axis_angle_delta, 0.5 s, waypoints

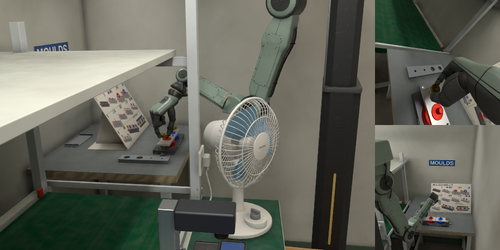R 572 3 891, 1 2 -100, 63 78 3, 12, tips 19 34 149, 20 78 150, 8 54 76, -14 52 68. Base. Camera -59 1437 1371, 33 -90 -27, -94 -33 -3

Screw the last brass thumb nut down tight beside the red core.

position: -0.2 0.2 -0.4; rotation: 0.10 0.04 0.99 1.1; gripper: 0.0; thumb: 0.1 1.5 -0.4; index: 0.2 -1.4 -0.4; middle: 0.0 0.0 0.1; ring: 0.0 0.0 0.0
base: 0.0 0.0 0.0
